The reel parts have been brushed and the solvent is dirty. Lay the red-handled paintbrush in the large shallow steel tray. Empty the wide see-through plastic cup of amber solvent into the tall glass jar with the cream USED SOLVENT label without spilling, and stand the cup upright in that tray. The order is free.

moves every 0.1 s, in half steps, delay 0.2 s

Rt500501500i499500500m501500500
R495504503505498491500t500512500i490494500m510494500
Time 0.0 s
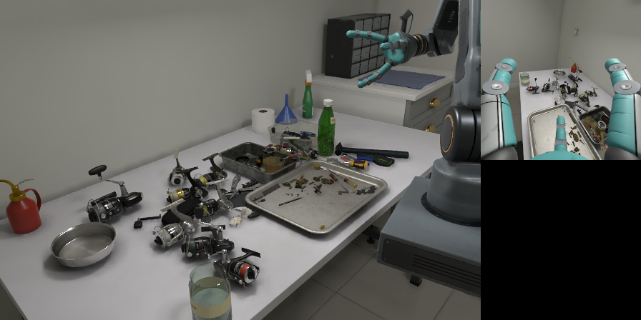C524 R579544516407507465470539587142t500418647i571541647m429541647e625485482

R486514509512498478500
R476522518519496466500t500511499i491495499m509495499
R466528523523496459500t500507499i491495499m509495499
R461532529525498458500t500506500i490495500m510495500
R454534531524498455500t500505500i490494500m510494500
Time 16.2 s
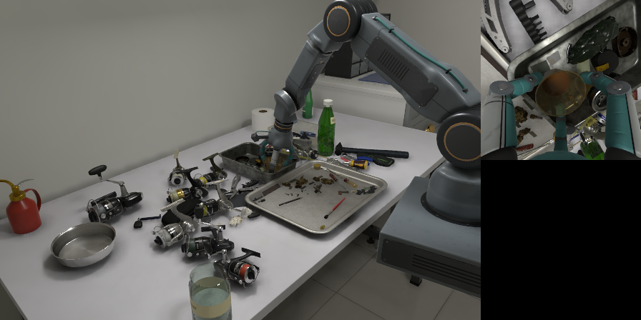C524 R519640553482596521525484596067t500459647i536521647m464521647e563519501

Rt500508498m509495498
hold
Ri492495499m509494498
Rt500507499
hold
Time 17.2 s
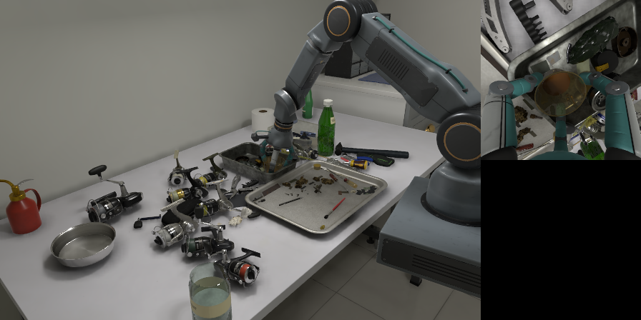C524 R519638553481596521525484596065t500460647i534520647m464521647e563519500

R501426496500498500500
R501418490
R498418472500496500500
R494422452500494500500
R488430430500492500500
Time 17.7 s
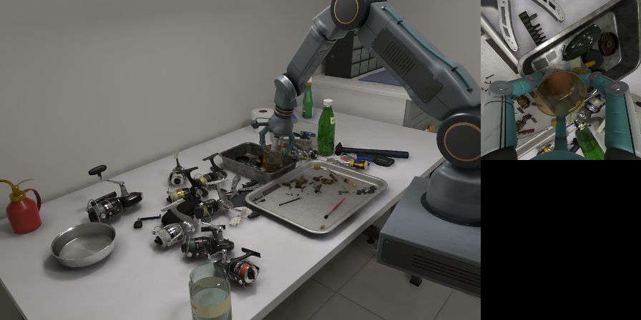C524 R519625552481596521524484596064t500460647i534520647m464521647e567510495

R482436415499492499500
R477446399497490500500
R472452390497488500500
R471460380496488502500
R467464374494486500500
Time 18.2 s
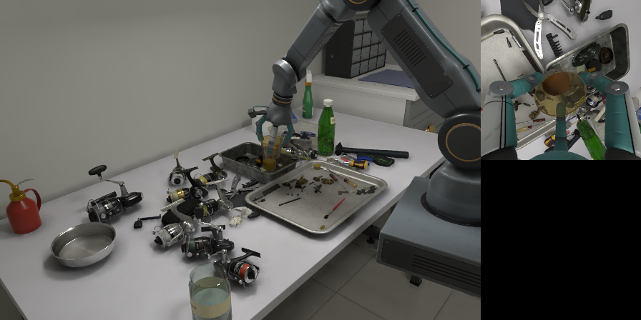C524 R515613535480596519518484597064t500460647i534520647m464521647e569499483

R467470369493486502500
R467476366493486502500
R467480363490486502500
R468482362489488503500
R468484362487488502500
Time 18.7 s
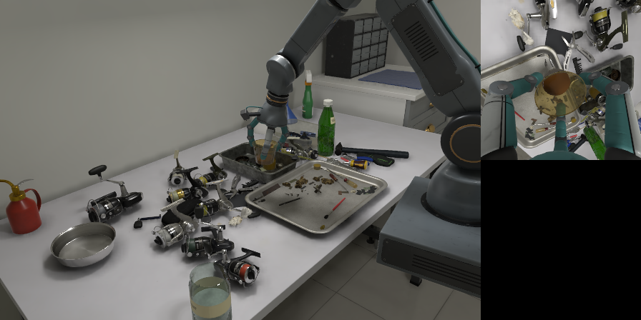C524 R508607509477596514509488599064t500460647i534520647m464521647e569492469

R470486363486488504500
R471488361485488502500
R471488361483488501500
R472488360482488500500
R474488361480488501500
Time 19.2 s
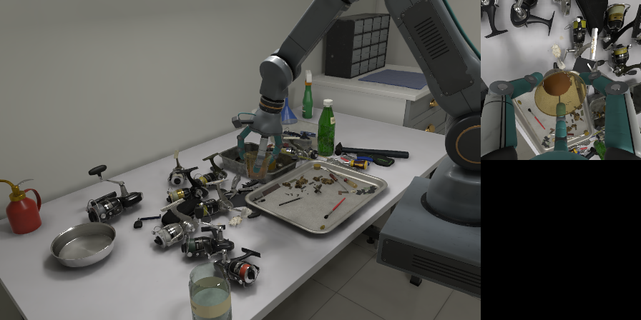C524 R501605478475597502500498600064t500460647i534520647m464521647e568488457

R474486361480488501500
R474486364480490501500
R475486365479490500500
R476488371479490500500
R479490379479490500500
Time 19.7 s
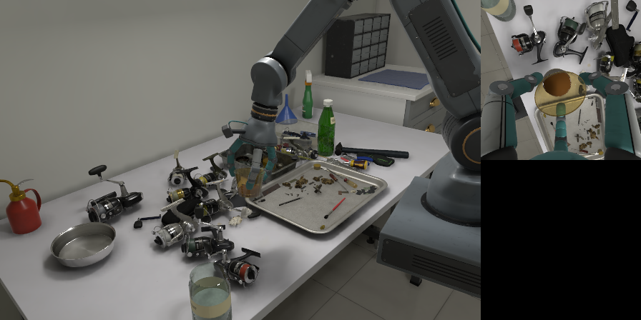C524 R496603450476596488493511599064t500460647i534520647m464521647e567488447

R480492393480490498500
R486494426
R493496459492496500500
R499496486
hold
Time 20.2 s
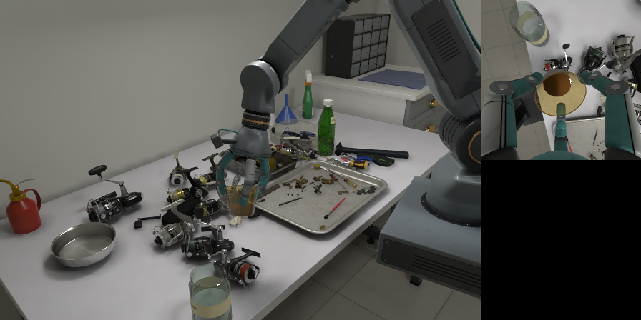C524 R492602433477595477488520597064t500460647i534520647m464521647e564489442

Ri493494498m509494498
hold
hold
hold
hold
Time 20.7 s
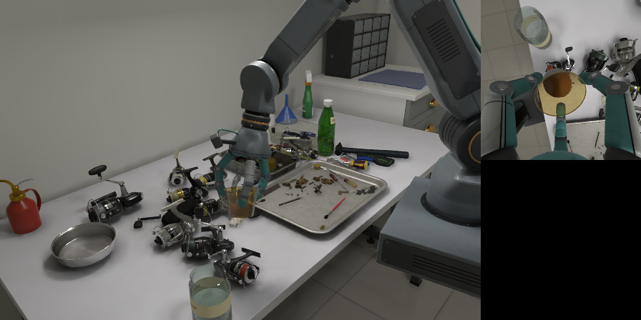C524 R492601433477594477488521597064t500460647i534519646m465521646e564488442

R500500503
hold
hold
R501498501
hold
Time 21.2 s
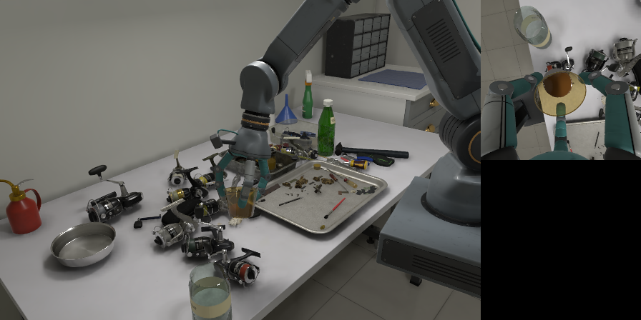C524 R492602433477594477488521597064t500460647i534519646m465521646e564489442

hold
R495496463493496499500
R487496424486492498500
R481498389480490495500
R477500375476490494500
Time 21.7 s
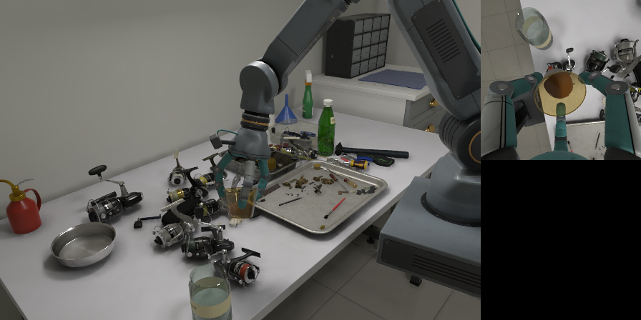C524 R491601429478594474486524596064t500460647i534519646m465521646e563489441

R476504371474488493500i493496498m508493498
R477508372473488492500
R476514377473488492500
R478522384471490490500
R479534398471490490500
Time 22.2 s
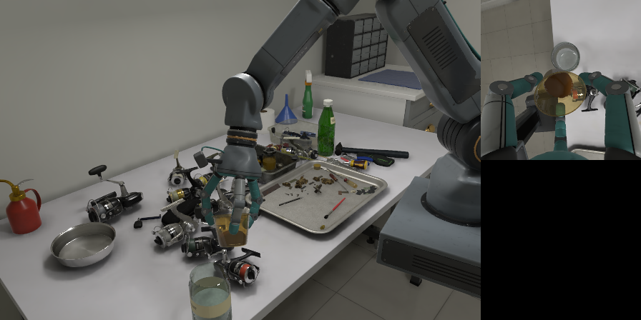C524 R487603403485589457481540590064t500460647i534520646m464520646e555495433

R479542412471492490500
R481540435471494490500
R482530457471496490500
R485518478471496490500
R488508495470498492500
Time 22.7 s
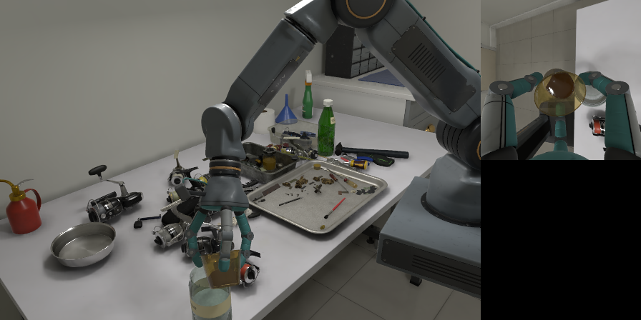C524 R482610386494580441479557579064t500460647i534520646m464520646e543506429

R490502505471500493500
R492500512471500493500
R495498514474500493500
R497500516475500491500
R499498516477500493500
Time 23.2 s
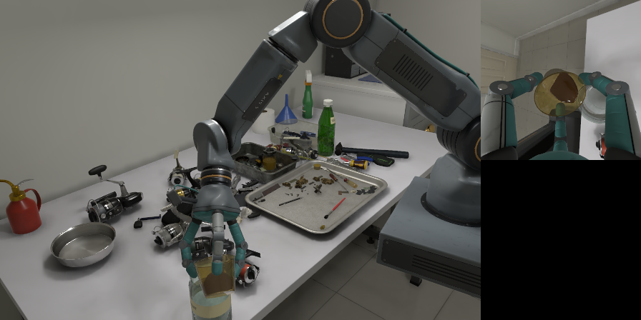C524 R480611385499567426482573567064t500460647i534520646m464520646e537513434

R501500514475500491500
R501498514474500493500
R499500513474500493500i495495499m509495498
R499500513474502493500
R499500513475502491500
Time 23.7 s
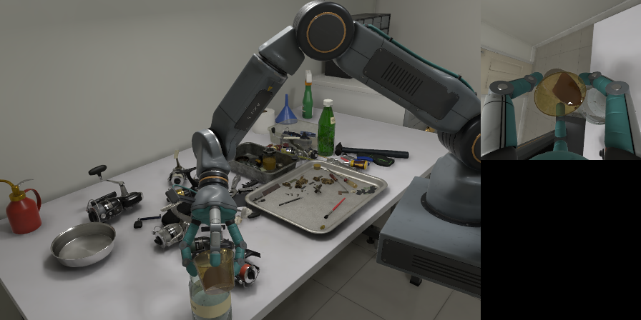C524 R480611388502554416486583554064t500460647i534520646m464520646e533519439

R498498514474502490500
R498498511472502489500
R498498511471504487500
R498496511468504485500
R499496513466506483500
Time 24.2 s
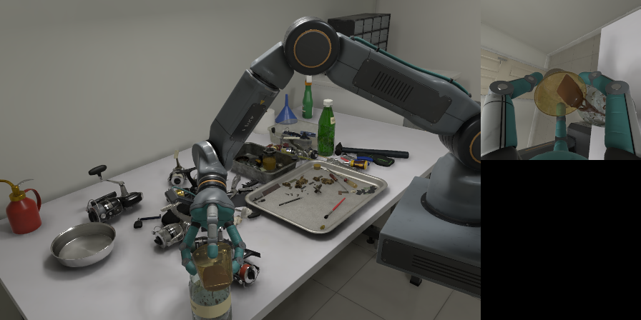C524 R479610390504536407494593536064t500460647i535519646m465521646e528527443

R499496513465506482500
R499496513465506482500i494497498m508493498
R499496513465506482500
R501496511466506483500
R501496511471506485500
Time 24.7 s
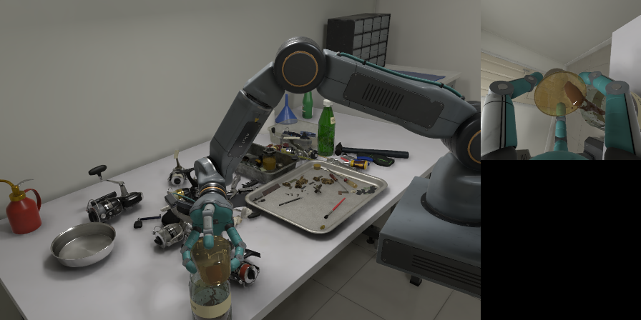C524 R479609392503515401506599516064t500460647i534519646m465520646e524537448

R499494510475504486500
R500494508480502490500
R500494506
R502496504493500496500
R501496501
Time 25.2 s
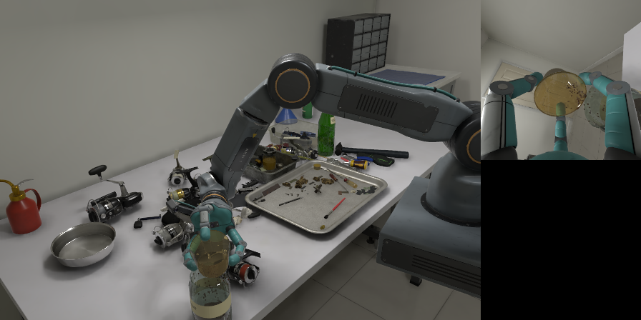C524 R478608393501498400515599498064t500460647i534519646m465520646e522545450

hold
hold
hold
hold
R503496500
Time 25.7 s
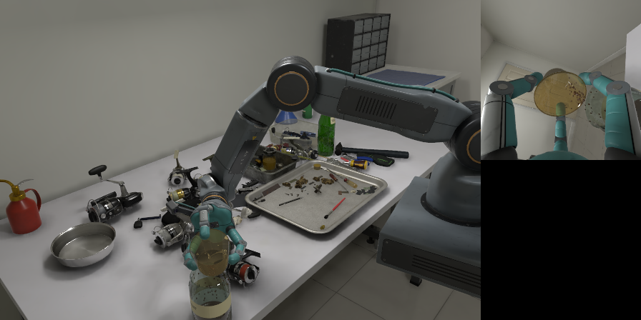C524 R478608393501497400516599498064t500460647i534519646m465520646e522545450

R504496498
hold
hold
hold
R504494501508498509500
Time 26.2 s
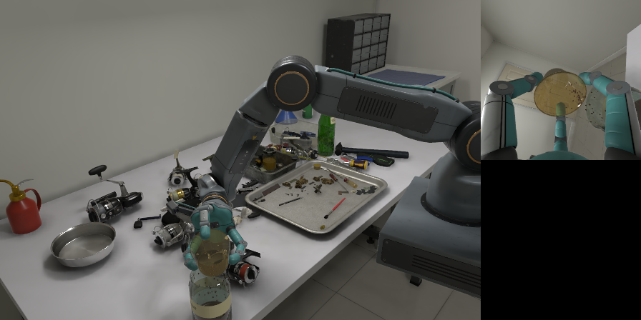C524 R478608393501497400516599498064t500460647i534519646m465520646e522545450

R507490501514494520500
R511486502523492528500
R516486506526490534500
R521484513530490535500
R524486521530488538500
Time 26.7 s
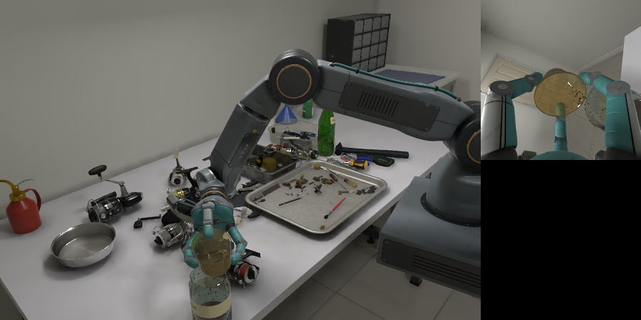C524 R480607393505508400503600508064t500460647i534519646m465520646e524539449

R529486534533488538500
R534488546533488538500
R540488560533488538500
R547488571532488536500
R551488581532488536500
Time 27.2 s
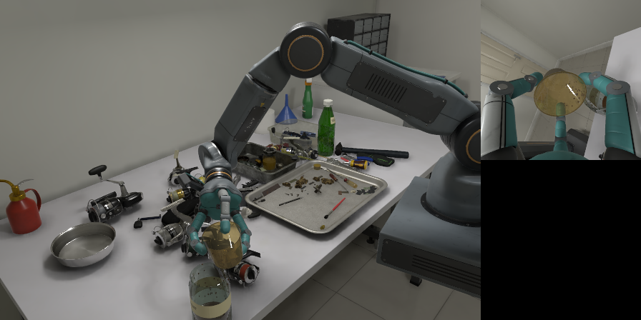C524 R485606400507531405476593528064t500460647i534519646m465520646e530525451

R556488587532488536500
R559490593532486536500
R562492598532486536500
R564492603533484535500t500508498i495497500m508493498
R567494605533484535500
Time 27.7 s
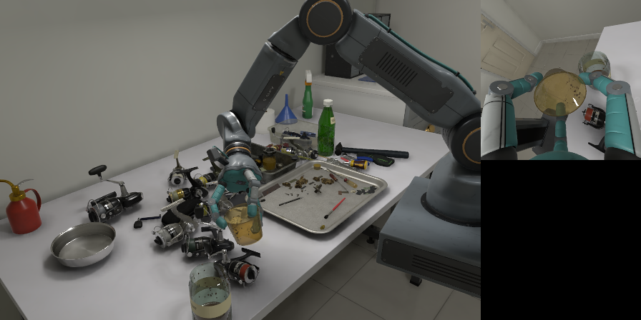C524 R497605420503554416449573545064t500460647i534519646m465520646e541511457

R568496607533484535500
R568498607533484535500
R568500607534484533500
R568502607534484533500
R567506605536482532500
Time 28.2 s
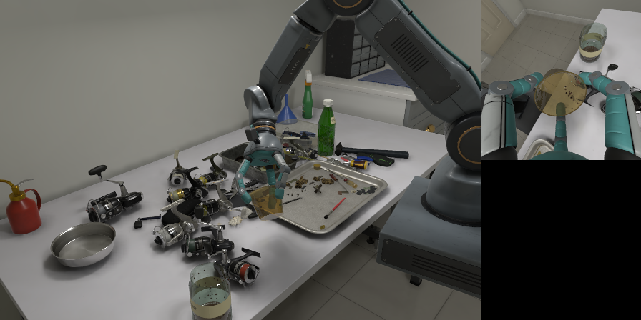C524 R509605439496570429431550552064t500460646i534520646m465520646e555499464

R567510602534482531500
R565516598534482528500
R565522595533482526500
R562530590533480524500
R556536585533480524500
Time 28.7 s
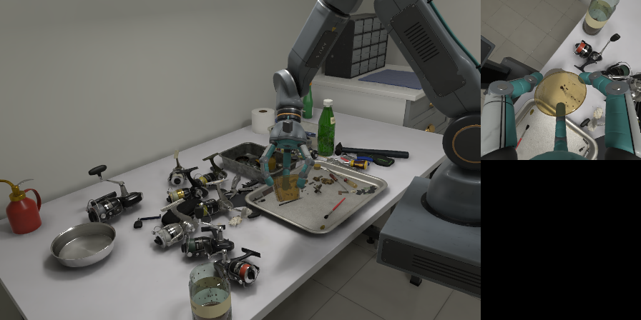C524 R522608460487583446417521552064t500460646i534520646m465520646e568492468

R553544579531480519500
R550548574529480518500
R546552568529480515500
R543554563529480513500
R539556559528480511500
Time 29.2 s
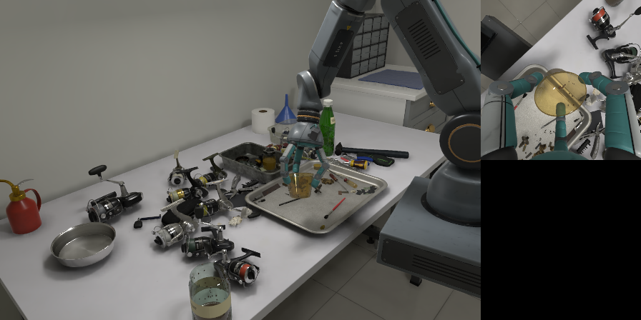C524 R532617476481590461409499542064t500460646i534520646m465520646e573492474

R536556553526480507500
R531556546524482506500
R528556538521482503500
R522554530519484503500
R515552522514484502500
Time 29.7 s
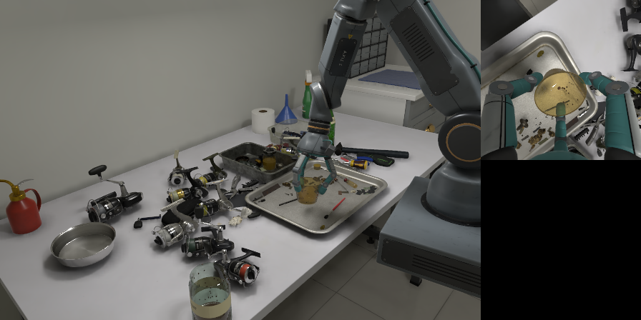C524 R539629488480595476405487527064t500460646i534520646m465520646e572496481

R509548514510488501500
R507544507508488500500
R504536501
R503526500504494501500
hold
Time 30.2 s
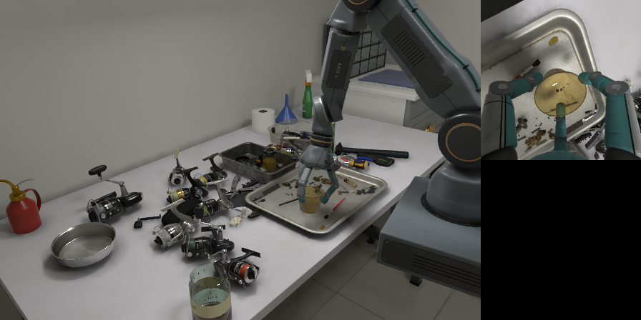C524 R541638490481596480403485518064t500460646i534520646m465520646e568502487

hold
hold
hold
hold
hold
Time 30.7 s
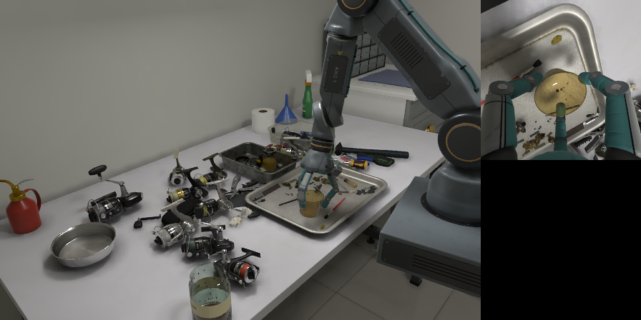C524 R541640490481596481403484517064t500460646i534520646m465520646e567504488

hold
R499500499
hold
hold
hold
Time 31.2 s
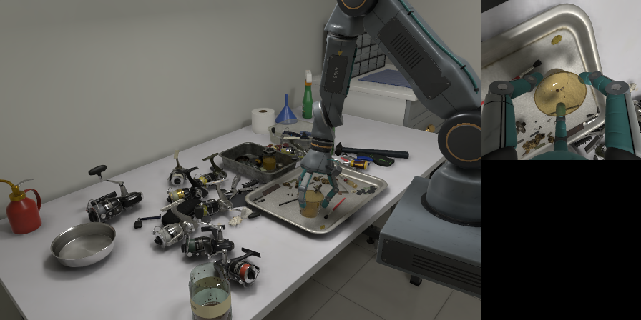C524 R541640490481596481403484517064t500460646i534520646m465520646e567504487

R500498500t500505499i495497499m506495499
R500496500t500502500i498499500m502498500
R500494500t500499500i501501500m499501500
Rt500497500i503502500m497502500
R501492499t500495500i505503500m496502500
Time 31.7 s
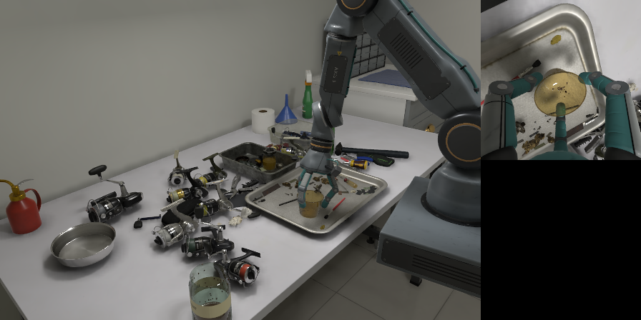C524 R540640490481596481403484517066t500459647i535520647m464521647e567504487

R503488500t500483500i515508500m485508500
R503478503t500483500i515509500m486508500
R504466504i512507500
R509446508
R515424513
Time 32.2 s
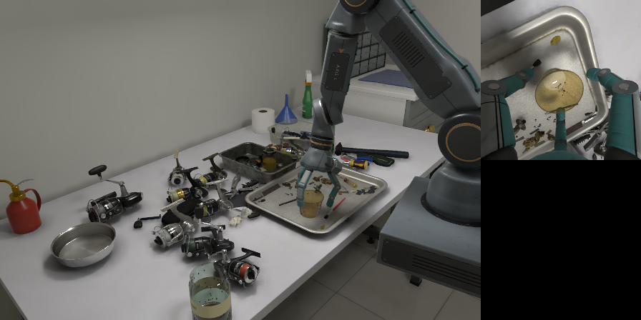C524 R541637490481596481403484517100t500441647i550529647m450529647e568501486

R521402521
R527390527
R529392528
R527406527
R518436519499500499500
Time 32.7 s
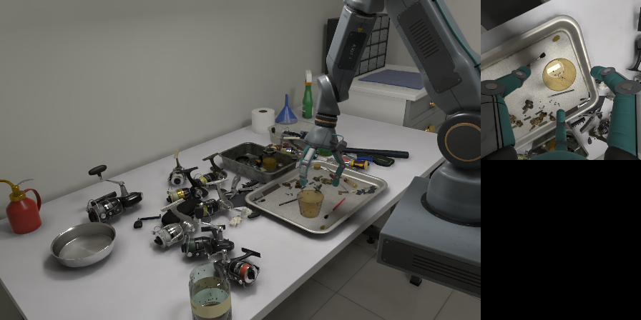C524 R544619494481596481403484517103t500440647i552530647m448530647e581490477

hold
hold
hold
hold
hold
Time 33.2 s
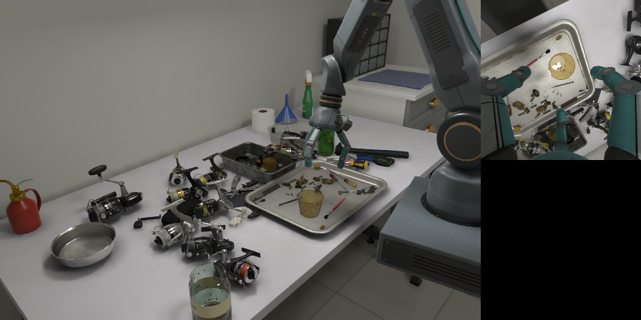C524 R547611496481596480403484517104t500440647i552530647m448530647e586486474

hold
hold
hold
hold
hold
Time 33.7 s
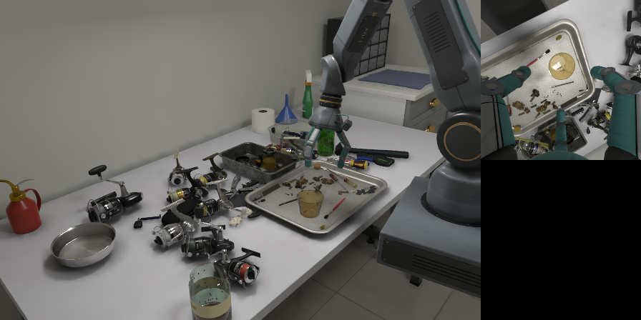C524 R547611496481596480403484517104t500440647i552530647m448530647e586486474

hold
hold
hold
hold
hold
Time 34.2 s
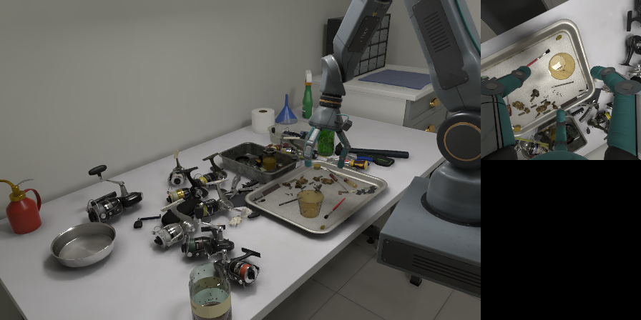C524 R547611496481596480403484517104t500440647i552530647m448530647e586486474

hold
hold
hold
hold
hold
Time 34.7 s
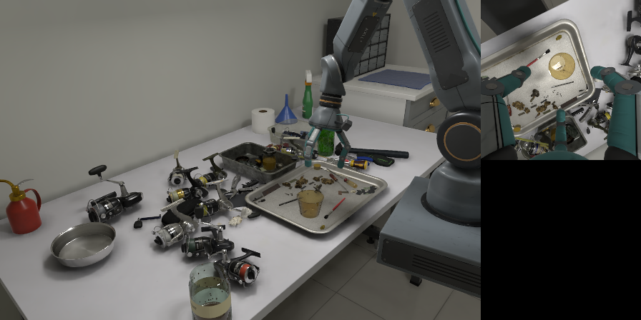C524 R547611496481596480403484517104t500440647i552530647m448530647e586486474

hold
hold
hold
hold
hold
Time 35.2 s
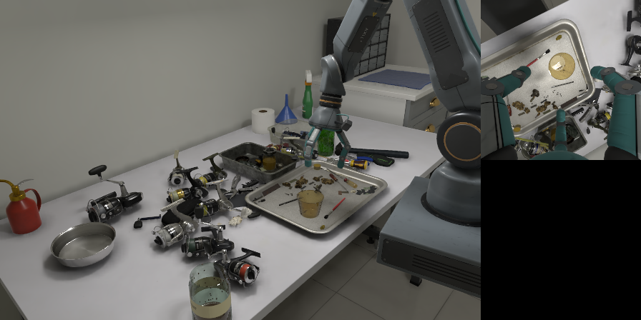C524 R547611496481596480403484517104t500440647i552530647m448530647e586486474

done
